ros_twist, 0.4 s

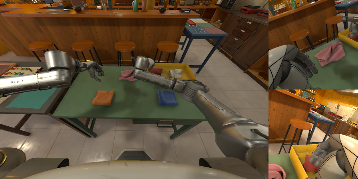R 778 -108 933, 37 2 -93, 65 -72 25, 34, tips 15 26 134, 25 75 135, 7 76 135, -11 76 131. L 564 217 1024, 3 -31 -95, -99 10 -6, 32, tips 15 -27 134, 25 -74 135, 6 -75 135, -11 -75 131. Base. Head 0 50. Camera 133 1 1415, 64 0 -77, 0 -100 0

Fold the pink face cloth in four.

right_twist: {linear: {x: 0.064, y: 0.065, z: -0.006}, angular: {x: 0.06, y: -0.09, z: -0.23}}
right_gripper: {position: 0.033}
right_thumb: {thumb_x: 0.000, thumb_y: 0.000, thumb_z: 0.000}
right_index: {index_x: 0.000, index_y: 0.000, index_z: 0.000}
right_middle: {middle_x: 0.000, middle_y: 0.000, middle_z: 0.000}
right_ring: {ring_x: 0.000, ring_y: 0.000, ring_z: 0.000}
left_twist: {linear: {x: -0.012, y: 0.011, z: 0.003}, angular: {x: -0.07, y: 0.02, z: 0.03}}
left_gripper: {position: 0.029}
left_thumb: {thumb_x: 0.001, thumb_y: -0.004, thumb_z: 0.000}
left_index: {index_x: 0.000, index_y: 0.002, index_z: 0.000}
left_middle: {middle_x: 0.000, middle_y: 0.000, middle_z: 0.000}
left_ring: {ring_x: 0.000, ring_y: 0.002, ring_z: 0.000}
cmd_vel: {linear: {x: 0.000, y: 0.000}, angular: {z: 0.000}}
head: {pan: 0.00, tilt: 0.00}
